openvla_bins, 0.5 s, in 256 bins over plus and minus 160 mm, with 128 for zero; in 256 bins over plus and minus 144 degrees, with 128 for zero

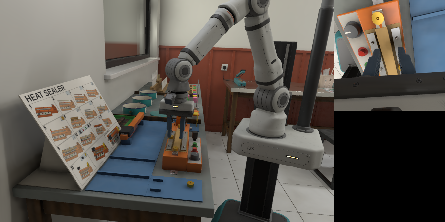R 30 81 832, -4 96 27, -97 -10 22, 31. Base. Camera 1201, 3 -96 -27

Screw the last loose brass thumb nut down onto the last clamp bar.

142 148 74 130 83 116 72 128 128 128
